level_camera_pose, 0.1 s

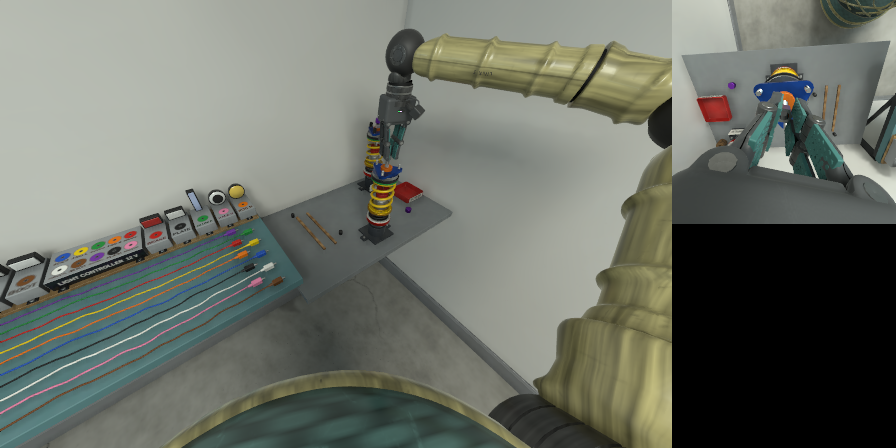R 158 284 639, 0 100 1, -97 1 -26, 15. Base. Camera 1343, 0 67 74, 100 0 0
R539571410500600501403501474015 B500500500

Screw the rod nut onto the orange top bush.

R539572410500600501403501474007
